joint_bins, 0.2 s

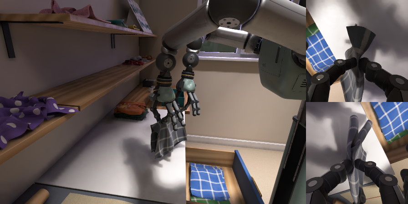R joints 104 21 -105 111 -63 2 25, 481 5 962, 11 21 -97, -91 41 -1, 0, tips 0 -15 146, 23 78 145, 0 2 148, -23 77 145. L joints 109 27 -116 97 -72 13 -46, 556 158 962, 3 3 -100, 91 -41 2, 0, tips 0 11 144, 23 -78 145, 0 -6 145, -23 -89 140. Torso joints 743. Base. Camera 467 831 1268, 17 -93 -32, -98 -19 2

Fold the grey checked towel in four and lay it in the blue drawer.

129 128 126 124 129 137 103 0 128 128 128 128 128 128 128 128 128 128 128 128 127 139 133 144 127 124 153 0 128 128 128 128 128 128 128 128 128 128 128 128 128 128 128 128
